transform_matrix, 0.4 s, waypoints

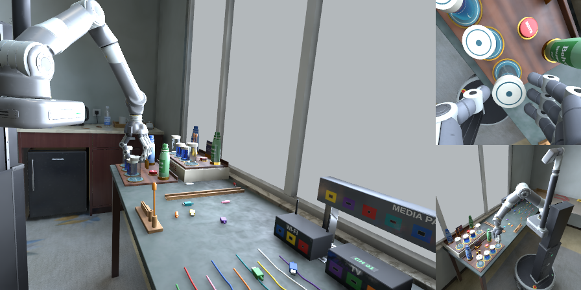R 253 470 142, 3 0 -100, 99 -14 3, 63, tips 0 -44 176, 30 40 177, 0 43 178, -30 41 177. Base. Camera 628 -779 421, 3 99 -15, 100 -2 8
matrix: 0.142 0.989 0.030 0.253 0.990 -0.142 -0.002 0.470 0.003 0.030 -1.000 0.142; gripper: 0.063; thumb: 0.000 -0.044 0.176; index: 0.030 0.040 0.177; middle: 0.000 0.043 0.178; ring: -0.030 0.041 0.177
base: 0.000 0.000 0.000

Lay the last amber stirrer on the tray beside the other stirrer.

matrix: 0.142 0.989 0.030 0.254 0.990 -0.142 -0.002 0.469 0.003 0.030 -1.000 0.146; gripper: 0.054; thumb: 0.000 -0.036 0.176; index: 0.030 0.034 0.178; middle: 0.000 0.035 0.178; ring: -0.030 0.034 0.178
